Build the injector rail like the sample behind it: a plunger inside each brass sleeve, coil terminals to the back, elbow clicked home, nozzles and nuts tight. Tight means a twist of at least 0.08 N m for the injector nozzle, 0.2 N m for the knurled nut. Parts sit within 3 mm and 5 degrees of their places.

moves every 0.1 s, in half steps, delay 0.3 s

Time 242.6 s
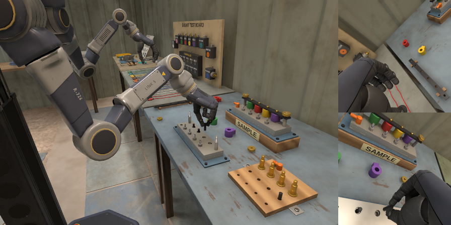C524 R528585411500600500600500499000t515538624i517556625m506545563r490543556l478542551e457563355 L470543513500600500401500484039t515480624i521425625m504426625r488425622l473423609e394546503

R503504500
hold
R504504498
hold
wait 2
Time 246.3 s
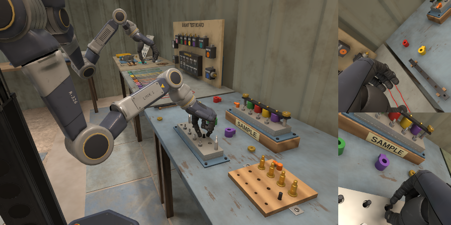C524 R527594410500600500600500499007t515531624i516563625m507543565r490542558l478541553e453565354 L470543514500600500401500484039t515480624i521425625m504426625r488425622l473423609e394546503

R504490501m500500502r500500502l501499504
R505472496499500502500m500500502r500500502l501499504
R515448479499502502500m500500502r500500502l501500502
R528432456500506500500m500500502
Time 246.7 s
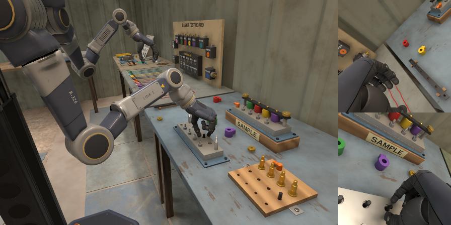C524 R527593410500600500600500499008t515530624i516564625m507543570r490541563l478539557e453564354 L470543514500600500401500484039t515480624i521425625m504426625r488425622l473423609e394546503

R545442422500510500500m500500502
R559462397499512502500m500500502r500499501
R567484383500514500500
R569498377500516500500m500501502
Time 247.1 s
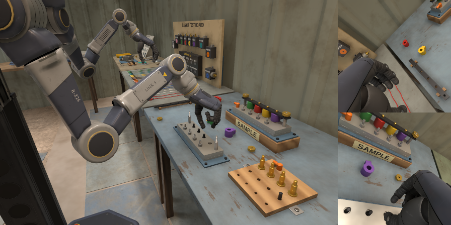C524 R532580401500600500600500495008t515530624i516564625m507543572r490541565l479539559e457563354 L470543514500600500401500484039t515480624i521425625m504426625r488425622l473423609e394546503

R569504377498518499500
R569506377498518499500e509494472
R570514378500516500500
R569528380500516500500
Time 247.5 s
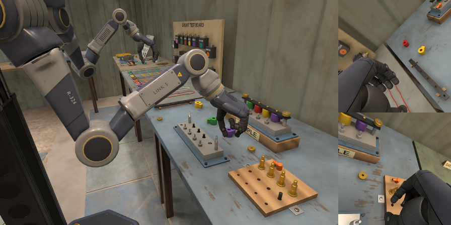C524 R546577374500600500599500483009t515530624i516564625m507543574r490540566l479539559e460562350 L470543513500600500401500484039t515480624i521425625m504426625r488425622l473423609e394546503

R559548397500514500500
R547564420498510499500
R530558453498506499500
R515540479
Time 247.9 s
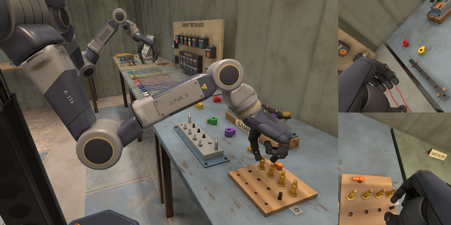C524 R560582349499600500596501471009t515530624i516564625m507544574r490540566l479539559e466559344 L470543513500600500401500484039t515480624i521425625m504426625r488425622l473423609e393546503

R506522495
R503512500
hold
hold
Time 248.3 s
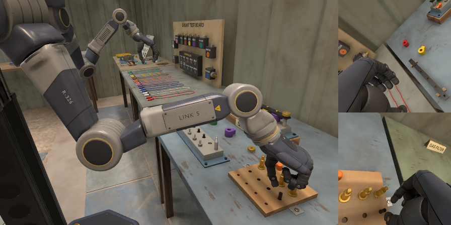C524 R563591342500600500595500469009t515530624i516564625m507544574r490540566l479539559e466559343 L470543513500600500401500484039t515480624i521425625m504426625r488425622l473423609e393546503

hold
hold
R506506502
hold
R504504501
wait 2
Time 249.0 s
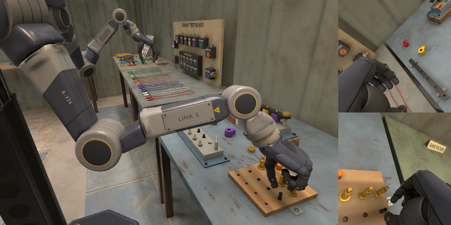C524 R563591343500600500595500469009t515530624i516564625m507544574r490540566l479539559e466559344 L470543513500600500401500484039t515480624i521425625m504426625r488425622l473423609e393546503

R504514498
R502522497
R502526497500502500500
R504528498
R504524501
